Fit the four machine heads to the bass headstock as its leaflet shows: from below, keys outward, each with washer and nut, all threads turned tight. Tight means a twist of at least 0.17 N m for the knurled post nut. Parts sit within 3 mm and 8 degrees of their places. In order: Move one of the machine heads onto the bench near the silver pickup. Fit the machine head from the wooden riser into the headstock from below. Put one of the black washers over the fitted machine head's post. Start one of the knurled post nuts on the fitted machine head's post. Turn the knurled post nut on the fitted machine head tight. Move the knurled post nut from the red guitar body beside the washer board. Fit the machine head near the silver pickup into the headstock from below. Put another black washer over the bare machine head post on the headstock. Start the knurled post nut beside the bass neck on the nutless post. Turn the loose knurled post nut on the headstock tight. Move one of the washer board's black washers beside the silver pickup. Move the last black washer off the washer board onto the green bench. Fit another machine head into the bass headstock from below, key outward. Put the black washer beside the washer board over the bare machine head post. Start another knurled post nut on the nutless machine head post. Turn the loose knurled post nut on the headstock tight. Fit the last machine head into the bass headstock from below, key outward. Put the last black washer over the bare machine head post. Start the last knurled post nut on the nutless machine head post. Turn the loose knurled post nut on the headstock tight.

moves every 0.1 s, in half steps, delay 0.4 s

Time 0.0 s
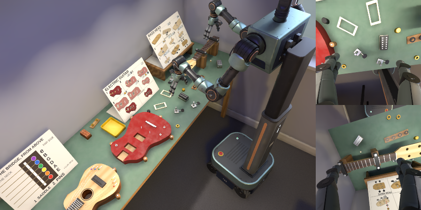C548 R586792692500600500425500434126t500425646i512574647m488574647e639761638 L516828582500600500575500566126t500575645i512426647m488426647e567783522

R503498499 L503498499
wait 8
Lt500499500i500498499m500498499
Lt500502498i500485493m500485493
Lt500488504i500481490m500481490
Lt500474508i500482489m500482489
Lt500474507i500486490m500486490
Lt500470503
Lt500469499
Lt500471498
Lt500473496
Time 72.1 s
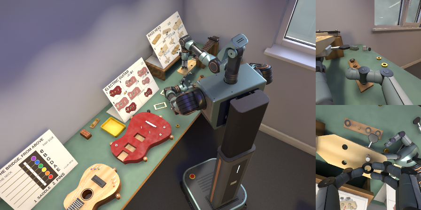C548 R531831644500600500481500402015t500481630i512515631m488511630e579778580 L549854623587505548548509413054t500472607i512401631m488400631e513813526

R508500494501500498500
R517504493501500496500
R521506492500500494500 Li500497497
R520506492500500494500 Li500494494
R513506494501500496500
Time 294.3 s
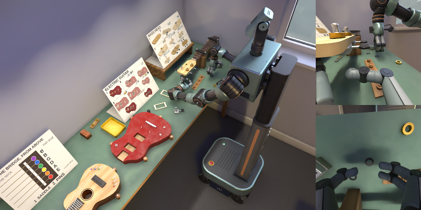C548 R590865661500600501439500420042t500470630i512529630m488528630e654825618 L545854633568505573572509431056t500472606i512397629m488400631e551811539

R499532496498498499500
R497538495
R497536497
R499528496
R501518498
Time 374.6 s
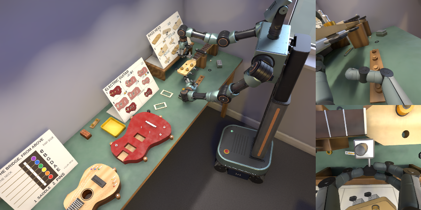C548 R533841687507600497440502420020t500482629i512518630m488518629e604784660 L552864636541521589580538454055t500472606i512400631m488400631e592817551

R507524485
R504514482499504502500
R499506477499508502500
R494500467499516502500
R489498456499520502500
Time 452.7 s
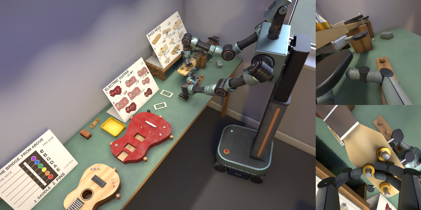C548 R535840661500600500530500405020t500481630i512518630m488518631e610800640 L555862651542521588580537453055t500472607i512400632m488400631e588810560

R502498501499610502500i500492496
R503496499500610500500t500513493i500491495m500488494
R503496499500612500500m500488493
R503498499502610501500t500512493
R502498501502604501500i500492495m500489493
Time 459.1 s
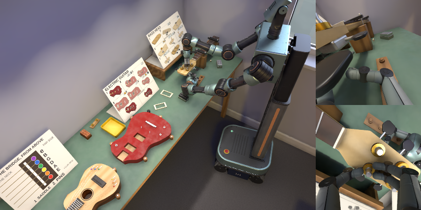C548 R535839661500600500501500400018t500481630i512516631m488515631e610800640 L555862651542521588580537453055t500472607i512400632m488400631e588810560

R504498499500606500500t500512494i500492495m500490494
R502498501500600500500t500512494i500491495m500487493
R499498502500562500500t500513493i500490494m500484491 Li500494494
R499498504502524501500
Rt500514492
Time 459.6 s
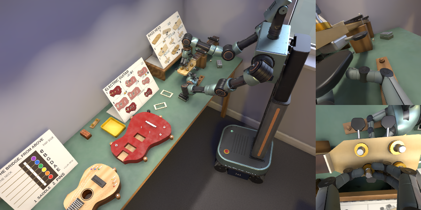C548 R536840661500600500430500428015t500483628i512514630m488516631e610800640 L555861651542521588580536453055t500472607i512400632m488400631e588810560

Rm500483490
R499498504499502502500t500511494i500494496m500487493
R499496504t500504498i500498499m500495498
Rt500499500i500501500m500501500
R499494504t500498500i500502500m500502500
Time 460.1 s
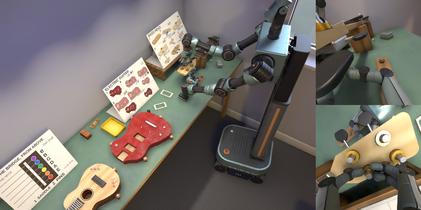C548 R536840660501600501409501459015t500483628i512511630m488517631e610800640 L555861651542521588580536453055t500472607i512401632m488400631e588810560

Rt500496500i500504500m500504500
Rt500495501i500505500m500505500
R501498504500492500500t500496500i500505500m500503500 Li500494494
R503498503500456500500t500499500i500504500
R504498499500418500500i500501500
R503498497500400500500i500501500
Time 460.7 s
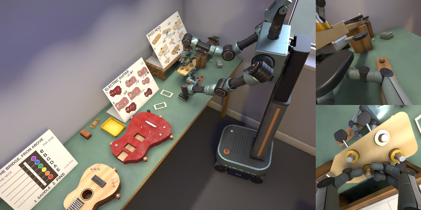C548 R535839660500600500408500460019t500480629i512513630m488519631e610800640 L555861651542521588580536453055t500472607i512401632m488400631e588810560

R503498497500398500500
R503496499500398500500i500503500
R503496499500404500500
R503496499500438500500m500499499
R505496497502476501500
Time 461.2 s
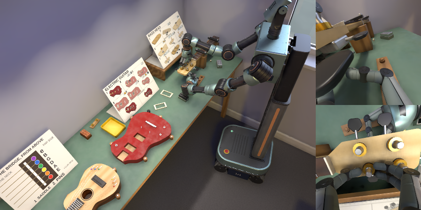C548 R535840661500600500438500421025t500477629i512518630m488522631e610800640 L555861651542521588580537453054t500472607i512401633m488400631e588810560

Rt500500501
hold
Rt500504500i500496500m500496500
R503498499500496500500t500505500i500495500m500495500
R503498499500494500500m500495500
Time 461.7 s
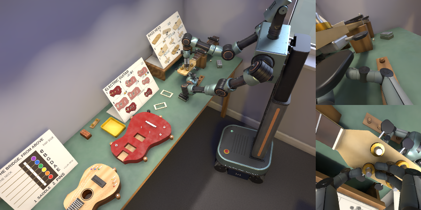C548 R535839661500600500498500400026t500478629i512521630m488521631e610800640 L555861651542521588580537453054t500472607i512401633m488400631e588810560

R503498499500494500500t500503500i500495500m500495500
R503500499500504500500t500498500i500495500m500495500
R503500499499542502500i500495500m500501500
R503498499499584502500t500502498i500498499m500498498
R502498501500604500500t500510495i500495497m500493496
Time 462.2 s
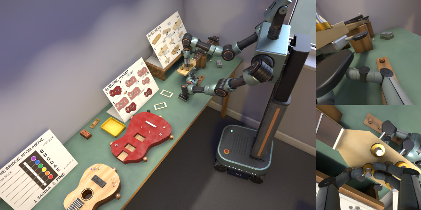C548 R535840661500600501501501400018t500481629i512517630m488517630e610800640 L555861651542521588580537453054t500472607i512401632m488400631e588810560

R499498502500608500500t500516492i500492495m500487494
R497496501501608503500t500515492i500491495m500485493
R497496503501600503500t500515492m500482491
R496498505500568500500m500481490
R496498507500528500500t500515491i500496498m500480489
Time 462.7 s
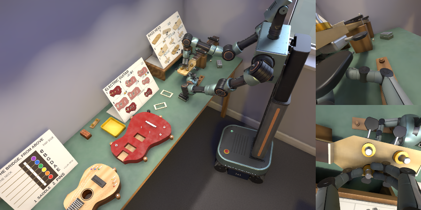C548 R536840660500600500455500411015t500482628i512512630m488516631e611800640 L555861651542521588580536453055t500472607i512401632m488400631e588810560

Ri500498498
hold
Rt500512493i500499499m500484492
Rt500504498m500494498
Rt500499500i500501500m500501500
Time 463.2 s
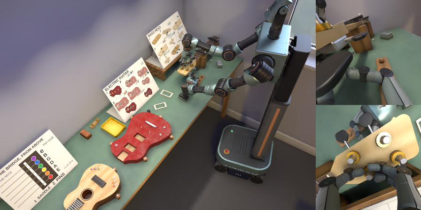C548 R536840660501600500409501458012t500483629i512506628m488518632e610800640 L555861651542521588580536453054t500472607i512401632m488400631e588810560

Rt500498500i500503500m500502500
Rt500496500i500504500m500504500
Rt500495500i500506501m500505500
Rt500489501i500518503m500513500
Rt500486502i500529504m500521504
Rt500490502i500531505m500521505
Ri500520502m500507501
R505494497t500497502i500505501m500497498 Li500494494
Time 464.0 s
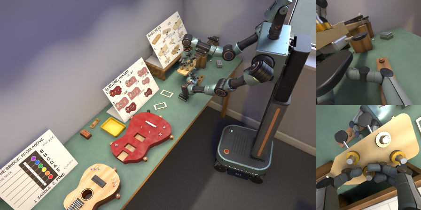C548 R536840660501600500409500459019t500478629i512506627m488521631e611800640 L555861651542521588580536453054t500472607i512401633m488400631e588810560

R505486497t500498501i500498501m500493497 L503502499
R503476497501500503500 L503508497
R503466499503500503500t500501499i500497500 L503510490i500494494
R503464499503500505500 L500506481i500494494
R504470499499502508500i500499500 L496500461i500495496
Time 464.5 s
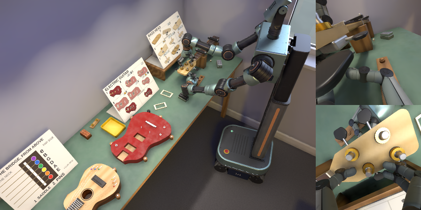C548 R535839661500600500409500459054t500466632i512536632m488536633e610800640 L555862651542521588580537453054t500472607i512401633m488400631e588811560

R509478499496502511500 L493496443i500496497
R513484498491504516500 L491496430i500499499
R516486497488504519500 L485494430498500499500i500502502
R524484497486504525500 L470492438494496498500i500501501
R531480495484504529500 L453488449490490499500
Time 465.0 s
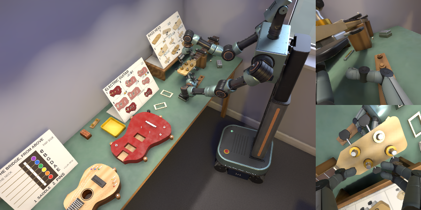C548 R536832661495600501408496460050t500466631i512533632m488533632e610800639 L554863646542521589580538454056t500472607i512398629m488400631e588811558

R540472492485502533500 L433478447484488497500t500500499
R546466488486500531500 L428464443483490494500
R552460481488498532500 L444440440489502490500
R554458477488496530500 L474430437497516489500
R552462477490494524500 L505458432512520495500
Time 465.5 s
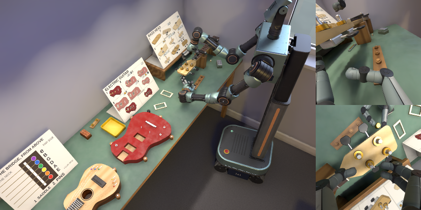C548 R541828659473596490411471465050t500466631i512533632m488533632e620809640 L545862630538526589582535455056t500472607i512399630m488400631e591817547

R545468479494494519500 L525498430522516503500
R531476483496496513500 L520524437521506507500
R520484490498498508500 L505530447512496508500
R509494497 L497524465504492508500
R504498499 L497516478501494504500
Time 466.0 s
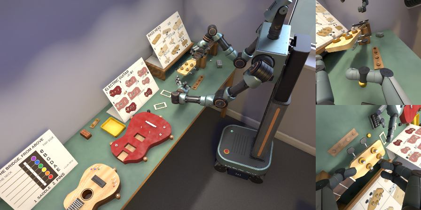C548 R553818654450584479423446467050t500466631i512533632m488533632e636820641 L536850613545525585580530449056t500472606i512399630m488400631e582814538

L499506489
hold
hold
hold
hold
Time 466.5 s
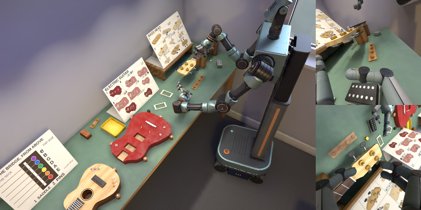C548 R557815652446581478426441467050t500466631i512533632m488533632e640822640 L537856602542521588580538453056t500472606i512399630m488400631e584817531

hold
hold
hold
hold
hold
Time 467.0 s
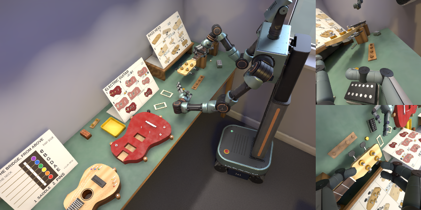C548 R557815652446581478426442467050t500466631i512533632m488533632e640822640 L537857602542521588580538453056t500472606i512399630m488400631e584817530

hold
hold
hold
hold
hold
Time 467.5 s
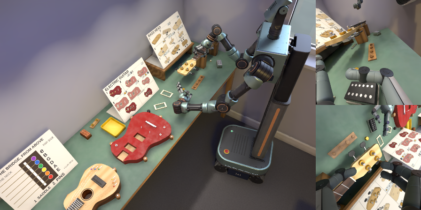C548 R557815652446581478426442467050t500466631i512533632m488533632e640822640 L537857602542521588580538453056t500472606i512399630m488400631e584817530

done
